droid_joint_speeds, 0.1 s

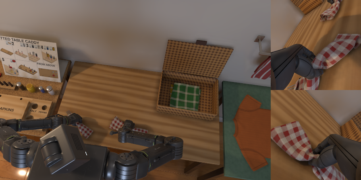R joints 42 48 -97 117 0 -73 100, 379 -155 14, 0 0 -100, 99 -11 0, 7, tips 13 25 105, 18 44 106, 3 44 106, -11 42 103, -23 44 92. L joints 38 60 -90 115 14 -32 46, 364 164 14, 0 0 -100, -75 66 0, 11, tips 13 -25 105, 17 -49 106, 3 -48 106, -11 -49 102, -23 -50 92. Torso joints 801. Base. Camera -50 -260 1420, 45 6 -89, 14 -99 1

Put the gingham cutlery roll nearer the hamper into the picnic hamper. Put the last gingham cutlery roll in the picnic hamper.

[0.00, 0.00, 0.00, 0.00, 0.00, 0.00, 0.00, 1.00, 0.004, 0.032, -0.011, -0.002, -0.019, -0.012, 0.000, 0.000, 0.000, 0.000, 0.000, 0.000, 0.000, 0.000, 0.000, 0.00, 0.00, 0.00, 0.00, 0.00, 0.00, 0.00, 1.00, -0.005, -0.015, -0.004, 0.000, 0.017, -0.004, 0.000, 0.016, -0.004, 0.000, 0.019, 0.001, 0.000, 0.013, 0.000, 0.000, 0.000, 0.000, 0.00]
